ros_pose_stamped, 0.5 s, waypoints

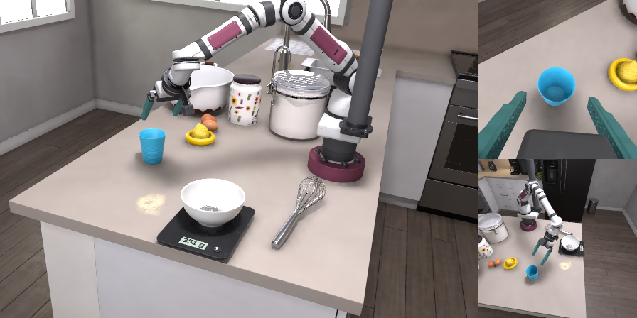R 472 244 173, 49 -41 -77, -64 -76 0, 80. Camera -86 1289 625, 27 -86 -44, -94 -33 8
pose: {position: {x: 0.4715, y: 0.2436, z: 0.1725}, orientation: {x: 0.882, y: -0.322, z: 0.322, w: 0.117}}
gripper: {position: 0.0796}

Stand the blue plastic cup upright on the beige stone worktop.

finished: true
